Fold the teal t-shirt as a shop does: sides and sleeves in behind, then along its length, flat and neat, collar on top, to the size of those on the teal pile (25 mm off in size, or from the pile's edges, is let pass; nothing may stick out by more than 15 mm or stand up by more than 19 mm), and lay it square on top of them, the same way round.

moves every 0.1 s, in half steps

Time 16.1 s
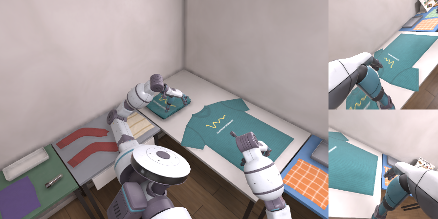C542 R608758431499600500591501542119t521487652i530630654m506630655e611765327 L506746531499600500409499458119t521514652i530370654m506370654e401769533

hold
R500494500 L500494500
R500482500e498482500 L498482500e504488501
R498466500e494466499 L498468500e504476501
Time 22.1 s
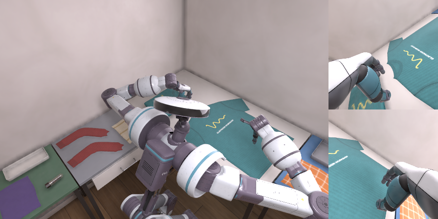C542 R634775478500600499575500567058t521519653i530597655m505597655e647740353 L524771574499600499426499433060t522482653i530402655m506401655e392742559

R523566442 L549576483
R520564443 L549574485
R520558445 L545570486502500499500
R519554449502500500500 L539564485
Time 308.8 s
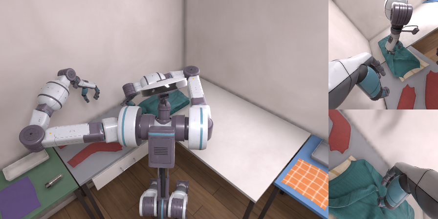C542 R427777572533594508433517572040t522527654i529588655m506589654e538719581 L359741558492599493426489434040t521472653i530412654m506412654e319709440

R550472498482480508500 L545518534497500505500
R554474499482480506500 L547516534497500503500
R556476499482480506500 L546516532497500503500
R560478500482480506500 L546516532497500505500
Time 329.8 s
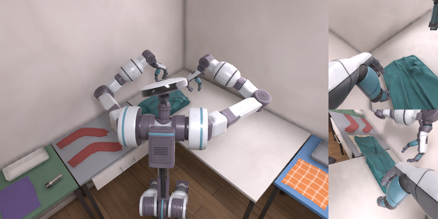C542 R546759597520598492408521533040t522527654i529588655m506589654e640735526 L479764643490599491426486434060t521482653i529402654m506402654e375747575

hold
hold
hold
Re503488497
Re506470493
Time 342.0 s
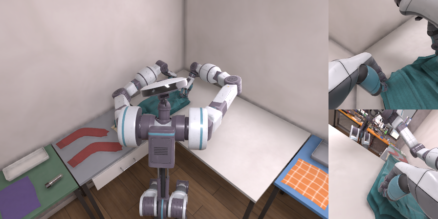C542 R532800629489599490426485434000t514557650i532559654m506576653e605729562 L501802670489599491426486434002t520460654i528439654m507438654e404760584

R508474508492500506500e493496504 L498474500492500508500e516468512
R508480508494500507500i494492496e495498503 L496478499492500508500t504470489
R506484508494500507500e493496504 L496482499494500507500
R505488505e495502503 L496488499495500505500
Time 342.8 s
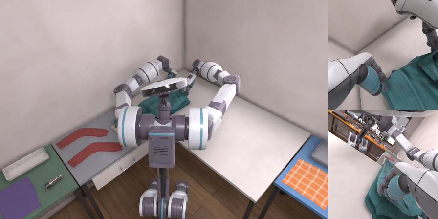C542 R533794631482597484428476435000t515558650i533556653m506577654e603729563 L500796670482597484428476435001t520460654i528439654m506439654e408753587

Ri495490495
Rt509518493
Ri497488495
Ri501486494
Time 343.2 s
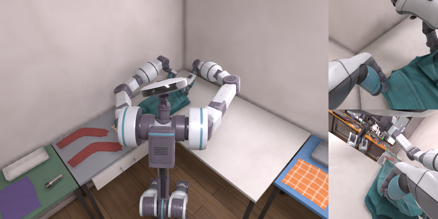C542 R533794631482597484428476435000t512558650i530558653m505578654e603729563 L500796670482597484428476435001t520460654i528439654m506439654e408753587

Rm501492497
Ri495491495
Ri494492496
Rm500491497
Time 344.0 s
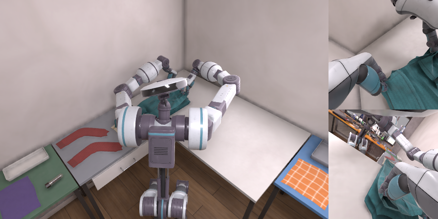C542 R533794631482597484428476435000t510558650i527556652m505578654e603729563 L500796670482597484428476435001t520460654i528439654m506439654e408753587

hold
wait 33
Ri498494497
hold
Ri499493496
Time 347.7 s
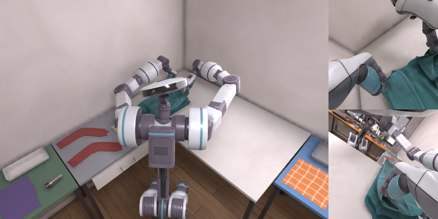C542 R533794631482597484428476435000t510558650i529553651m506578654e603729563 L500796670482597484428476435001t520460654i528439654m506439654e408753587

hold
R500498500
R497494497 L497494497
R493488494 L493488494
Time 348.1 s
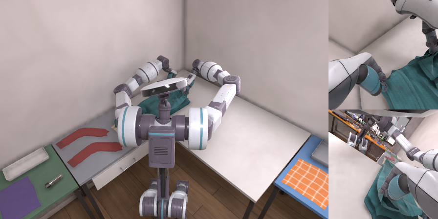C542 R533793631482597484428476435000t509558649i527553651m505578654e603729563 L499795669482597484428476435001t520460654i528439654m506439654e408753586

R490482489 L490482491
R487476486 L484476488
R483470484500502498500 L479470486500498498500
R480466481e510476494 L475464484
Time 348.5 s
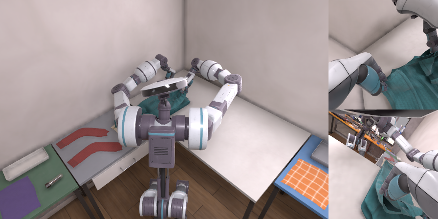C542 R530787628483597484427477435000t509558649i527553651m505578654e605727562 L496790667482597485428477435001t520460654i528439654m506439654e403752586

R473460475502500499500e513472491 L472460479500500498500
R470454472e513470489 L469454476501500496500
R468452470502500499500 L467452473501500496500
R470454470501500496500 L466452473503500497500
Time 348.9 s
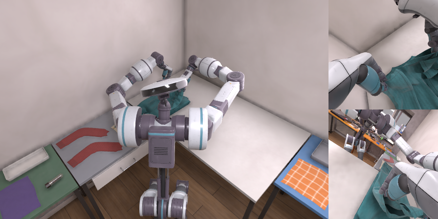C542 R524778622485598486427480435000t509558649i527553651m505578654e608720560 L489780662485598486427479434001t520460654i528439654m506439654e395750583

R468456471503500497500 L466456471
R468456471503500497500e503468495 L466456471501500496500
R466456471503500497500 L466456473503500495500
R466456471503500497500 L464456470503500495500
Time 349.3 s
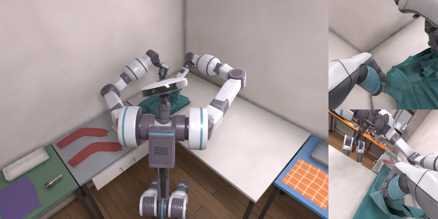C542 R517769616488599489426484434000t509558649i527553651m505578654e609714559 L482771656488599489427484434001t520460654i528439654m506439654e385748580

R465458469505500497500 L464458470503500495500e453486480
R466458469505500495500 L464458470503500495500
R465458469505500495500e497464495 L465460469503500495500
R465460469503500495500e495466497 L465462469503500495500
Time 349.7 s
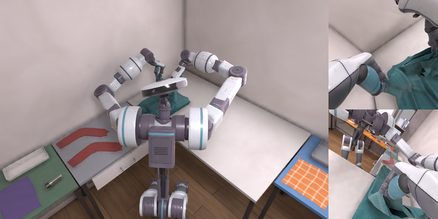C542 R510760610492599493426489434000t509558649i527553651m505578654e608708558 L475762650491599493426489433001t520460654i528439654m506439654e375746575

R465460469505500495500e492466498 L462462470504500493500
R465462469505500495500e493464496 L462462470504500493500
R463462466506500493500 L463464468506500493500
R463462468506500493500 L465462469506502493500
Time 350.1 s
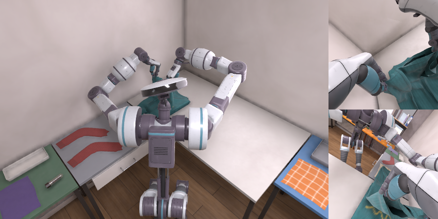C542 R502752603497600497426496433000t509558649i527553651m505578654e607700557 L467754643497600497426496433001t520460654i528439654m506439654e366745570

R465464469506500493500 L463464468506502493500
R466464471505500495500 L464464470506500493500
R478476480503500497500 L478476482
hold
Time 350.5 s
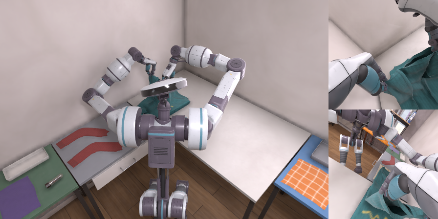C542 R497746598501600500426501433000t508558649i527553651m505578654e604694557 L461748638500600501426501433001t520460654i528439654m506438655e358744564

L502500500
hold
hold
hold
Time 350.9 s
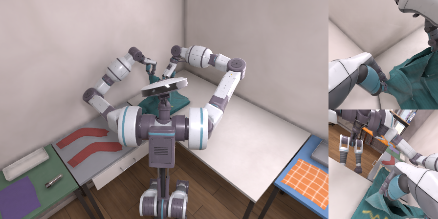C542 R497746599501600500426500433000t508558649i527553651m505578654e604694557 L462748639500600500425500433001t520460654i528439654m506438655e358744564

R497498497
L498500500
L498500500
hold
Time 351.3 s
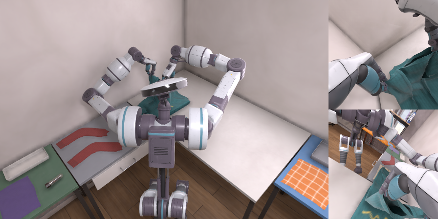C542 R497746598501600500426500433000t508558649i527553651m505578654e604694557 L461748638500600500426500433001t520460654i528439654m506438655e358744564

hold
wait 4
R497494497502500499500 L497496497500500498500
R491490494e495480497 L491490494
R484484488503500497500e490476498 L486484488503500497500
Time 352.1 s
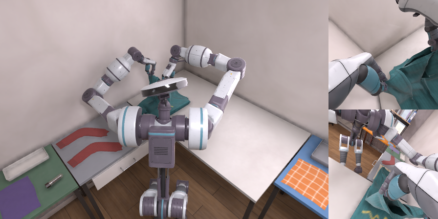C542 R496745598501600501426501433000t508558649i527553651m505578654e603692557 L461747638501600501426501433001t520460654i528439654m506438655e357743563

R482480483503500495500 L482478483505500495500
R476476480505500495500 L476476480506500493500
R472472479506500493500 L471474476506500493500
R466472473508500494500 L466474473506500493500
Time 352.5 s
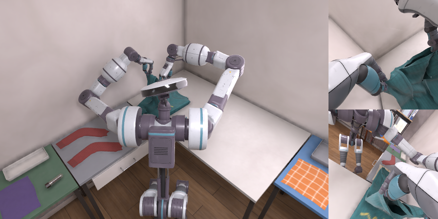C542 R492740594506600504426507433000t508558649i527553651m505578654e600687557 L456742634505600505426507433001t520460654i528439654m506438655e351743558

R461474468508500492500e473458500 L462474470506500491500e455492456
R459480467508500492500e469456499 L459478467506500491500
R459484467508500492500e467462502 L459484465508500492500
R459492467506500491500e471486509 L457494465506500491500
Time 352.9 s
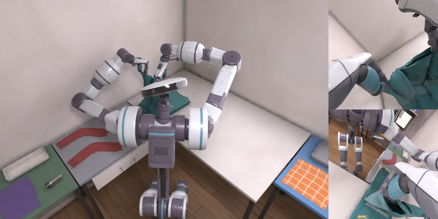C542 R484736588512599510426516434000t508558649i527553651m505578654e594679557 L448738628511599510426515434001t520460654i528439654m506438655e342742548

R457498465506500491500e469500517 L457498467507500489500
R457506465508500492500 L457508467506500491500
R453508466508500494500 L455508466508500492500
R453510464508500494500 L451512463506500491500
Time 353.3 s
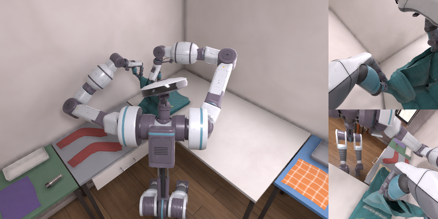C542 R475737581518597515428524435000t508558649i527553651m505578654e587677560 L439738621517597516428523435001t520459654i528439654m506438655e331742533

R453514464508500492500 L451514463507502489500
R453516464508498492500e449470506 L453516464507502489500
R455518466506498493500e450470504 L453518466506500491500
R457518467506500493500 L457518467506500493500
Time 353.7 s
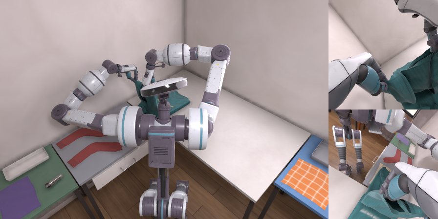C542 R465740573524595521430531436000t508558649i527553651m505578654e576671561 L429741613523595521429531437000t520459654i528439654m506438655e321737512

R459520465506500493500 L459520467506500493500
R459524467507500496500e453502515 L458524469506500493500
R460528470507500496500e457518522 L458528469506500493500
R462532472505500495500e454514520 L460532471506500493500
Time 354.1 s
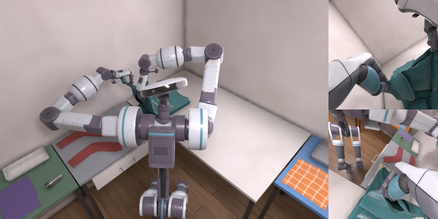C542 R456745567528593525431538438000t508558649i527553651m505578654e566671564 L421746607527593525431537438000t520459654i528439654m506438655e315725492

R462536472505500495500 L462538472506500493500
R462540472505500495500 L462542472504500493500
R462542470505500495500 L462542472504500493500
R464544470505500495500e443494504 L462544472506500493500
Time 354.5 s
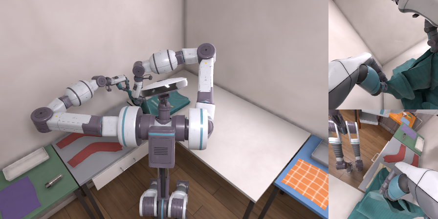C542 R449753561533590528433543440000t508558649i527553651m505578654e555671566 L413754601532590529433543440000t520459654i528439654m506438655e315712477

R466546473505498495500e444492503 L464546472506500493500
R466546473505498495500 L466548473503500495500
R468546471505500497500e449522514 L467548473503500495500
R468546471503500497500e455544524 L468548471503500495500
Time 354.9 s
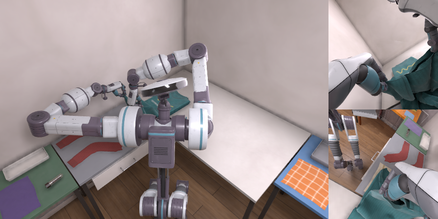C542 R441762555536588532435548441000t508558649i527553651m505578654e543671568 L406764595536588532435548441000t520459654i528439654m506438655e315711466

R470546472503500497500e456558528 L469546474503500495500
R470546472505500497500e455570530 L469546474503500497500
R471544474505500497500e460574529 L471544474503502497500
R482528483e473552518 L482530483
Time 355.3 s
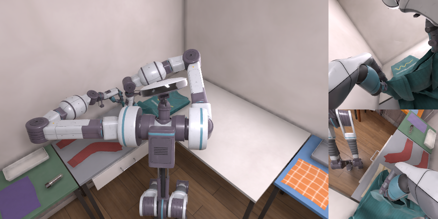C542 R435772550539586534436552443000t508558649i527553651m505578654e534685574 L400773589538586534436551443000t520459654i528439654m506438655e315715458

Re490520506 L493512494502500499500
hold
hold
hold
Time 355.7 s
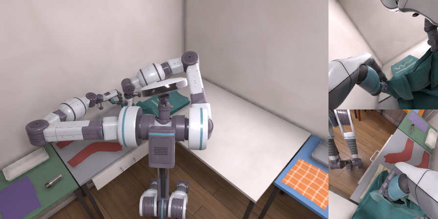C542 R435773549539585534436552443000t508558649i527553651m505578654e533688575 L399775589539585535437552443000t520459654i528439654m506438655e315716457

hold
R500502502 L500500502
hold
hold
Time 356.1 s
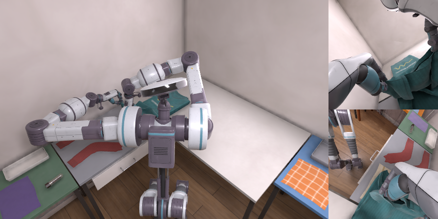C542 R435773549539585534436552443000t508558649i527553651m505578654e533688575 L399775589539585535437552443000t520459654i528439654m506438655e315716457

hold
R500500500500500498500 L500502500
hold
R493512494e490520506 L493512494
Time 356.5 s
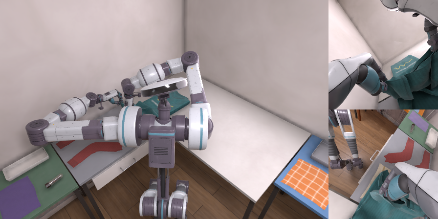C542 R435773549540585534437552443000t508558649i527553651m505578654e532688575 L399775589539585535437552443000t520459654i528439654m506438655e315716457

R483530484502500499500e475558517 L483530485503500497500
R475546475505498497500e461592523 L474546479e502534467
R471552474505498495500e456606520 L471552476503500495500e503548464
R471554476e461612517 L473554477503500497500e505560464
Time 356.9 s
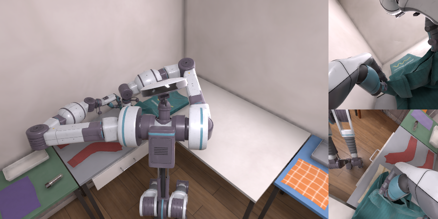C542 R431781545541584536438555444000t508558649i527553651m505578654e526704579 L395783585541584537438555444000t520459654i528439654m506438655e316723452

R475552477503500497500e463600509 L477552478503500497500e507564463
R481552477e466590504 L481554477e509562465
R484554473504500499500e469584501 L483556475501500496500e513562464
R486552474502500499500e472576497 L485554476e514562466
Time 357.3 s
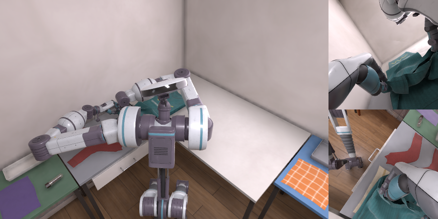C542 R426793540543582538439557445000t508558649i527553651m505578654e519724580 L391795580543582538439557445000t520459654i528439654m506438655e317736444

R487546476502498499500e477574494 L488548481502500499500e514556470
R492540482e483576492 L492542482e513548474
R496536484e490578491 L495536486e511538480
R497528489502500500500e492562492 L497526489500500498500e509524488
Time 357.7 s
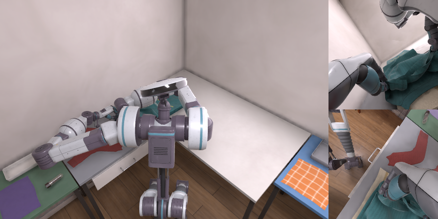C542 R424802536544581539440558445000t508558649i527553651m505578654e515740579 L389804576543581539439558446000t520459654i528439654m506438655e320747439

R496520491 L496520491e505514495
R498512493 L497512495e502506499
L499506498e501502496
hold
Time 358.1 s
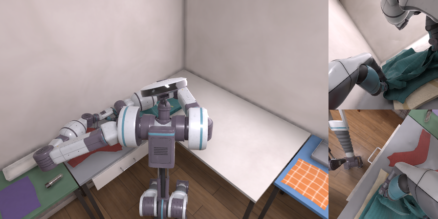C542 R424805535544581539440559446000t508558649i527553651m505578654e514745578 L388806575544581539440559446000t520459654i528439654m506438655e321749438

hold
hold
hold
R498498500t514519493i501492496 L500498500i500518492
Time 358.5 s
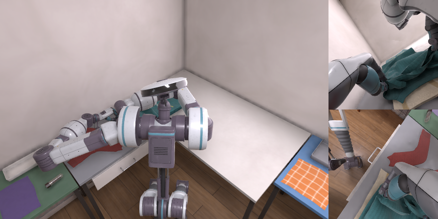C542 R424805535544581539440559446000t509558650i528553651m505578654e514744578 L388806575544581539440559446000t520459654i529439654m506438655e321749437

Rt512508497i502500500m501496498 L498496500t503481494i501506498m500501498
R497494497t510487502i501521504m500504499 L497494497t501499498i500489501m499484501
R495492495t506474503i501535505m500509500 L495492495t500513500i499478501m500478501
R493490494500500498500t512471505i500535504m500509501 L493490494t500516500i499477500m500483499
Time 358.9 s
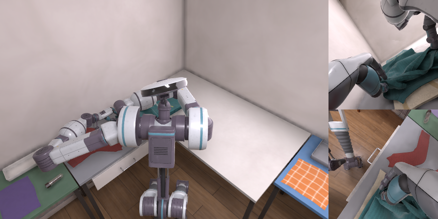C542 R423803534544581539440559446018t516542652i531575654m506585654e513744578 L387805575544581539440559446023t522465653i531424656m506420656e321748437

R493490494t508476502i498523500 L493488494t500514501i499483499m500487499
R493490494t504490501i499509500m500502500 L491488494t500505500
R493490494t500497500i500502500 L490486491498500501500m500496500
R492490492t499501500 L487480486t500499500
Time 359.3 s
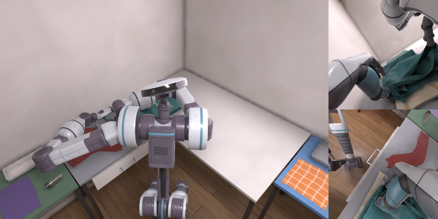C542 R422801533544581539440559446042t522527653i530589654m506588654e511743577 L385802573543582539439558445042t522473653i530412655m506411655e322747434

R490486491i500499500 L483474484497500503500
R488482489 L482466483497500505500
R487478486 L485460486494500507500
R487474486 L493456494492500508500
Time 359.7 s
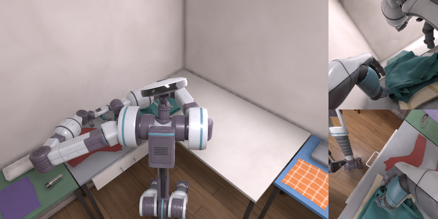C542 R419797531544581539440559446041t522528653i530589654m506588654e508741577 L382795570540584536437554444041t522472653i530412655m506411655e322741430

R486468488 L500452502489500510500
R490466491 L503450505488500514500
R494466492e491456502 L505450505486500515500
R496464493e491436502 L505452505484500517500
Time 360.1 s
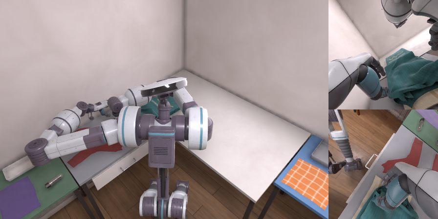C542 R417790529544581539440559446040t522528653i530589654m506588654e505736576 L382785570531591528433542439041t522472653i530411655m506411655e320729433

R496460491e492440500 L507454506483500518500
R498460491e494442499 L507454506483500518500
R500462492e502430500 L506454508485500519500
R501462494e504422499 L509456506485500517500
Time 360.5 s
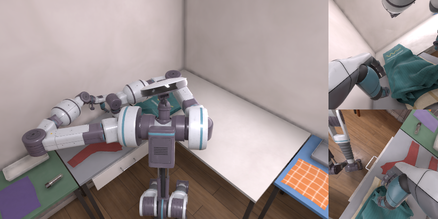C542 R417782527544581540440559446040t522528653i530589654m506588654e503722576 L383776571518597517428525435041t522472653i530411655m506411655e319717440

R503460495e503420495 L511458507485500517500
R503460495 L512458509484500517500
R505460497e509420490 L513458514484500517500
R504464499e510408486 L515460516485500517500
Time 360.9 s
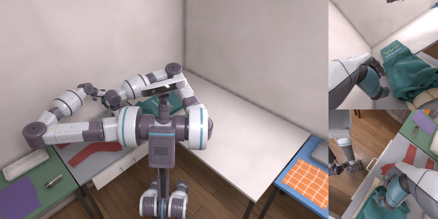C542 R418773526544581540440559446040t522528653i530589654m506588654e504707575 L385767573506600506426509433041t522472653i530411655m506411655e317714449

R506462501e511408482 L517460515485500517500
R506462500e513422483 L521462515483500518500
R508462500e513426481 L520462517484502517500
R508466502e514450487 L520468519486502515500
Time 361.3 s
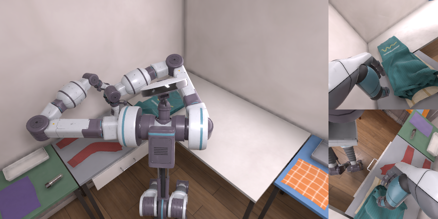C542 R419766526544581540440559446040t522528653i530589654m506588654e506689571 L388760575496600496426494433041t522472653i530411655m506411655e315715464

R508470502498502500500e514476495 L518472517488500514500
R506474501e512476495 L517476515489500512500
R506478501e509468490 L514480512491500510500
R504484501e507464487 L510486509494500509500
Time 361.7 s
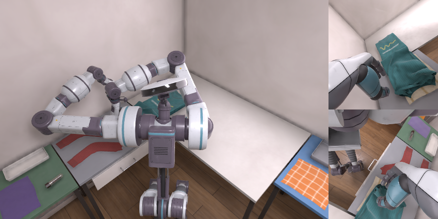C542 R420760526544581539440559446040t522528653i530589654m506588654e509683569 L391755578487598488427482434041t522472653i530411655m506411655e314719478

R504490501e505472489 L507492504494500507500
Re504480493 L503494503
hold
hold
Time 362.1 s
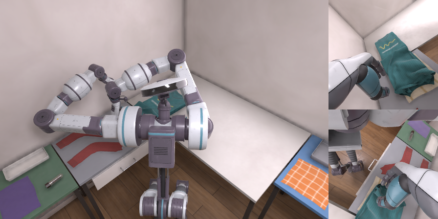C542 R421759526544581539440559446040t522528653i530589654m506588654e509678567 L392754579484598486427479435041t522472653i530411655m506411655e314721483

hold
hold
R500502502500500502500t500498500i500502500m500502500 L499506498502500499500t500502500i500499500m500499500
R499506504497500503500t500494500i500505500m500506500 L499512498t500505500i500495500m500495500
R499512504497500503500t500491500i500508500m500509500 L497516495503500497500t500509500i500492500m500492500
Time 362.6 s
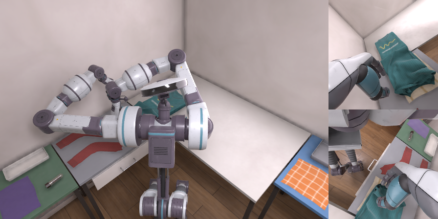C542 R420760526543582538439558445045t522525653i530591654m506591654e510679568 L391755578485598487427480434044t521474653i530410655m506409655e314720481

R499516506495500505500 L499520496503500495500t500510500i500490500m500490500
R498522510494500507500m500503500 L496528493506500493500t500511500i500489500m500489500
R499526512492500508500t500499500 L496534491506500493500
R499530512491500510500 L496540491508500492500
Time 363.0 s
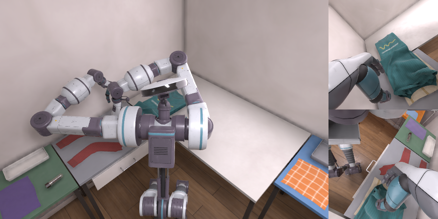C542 R420764528540585535437553443058t521519653i530597654m506597654e513685571 L391760577489599490427485434070t521487653i530397655m506397655e314718474

R501534515491500512500 L496546491509500490500m500499500
R499538514491500512500 L494548490509500490500e503490453
R499538512489500512500e529540517 L494548490508500492500
R499540512489500510500 L494548490508500492500
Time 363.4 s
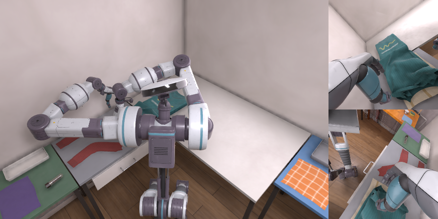C542 R419772530532590528433543440058t521519653i530597654m506597654e519694575 L390770575495600496426494433072t521488653i530396655m506396655e314715465

R501540513491500510500 L494548490509500490500
R501540511491498512500 L496550493509500490500
R501540511491500512500 L498550493508500492500
R501542511491500510500 L498550493508500492500
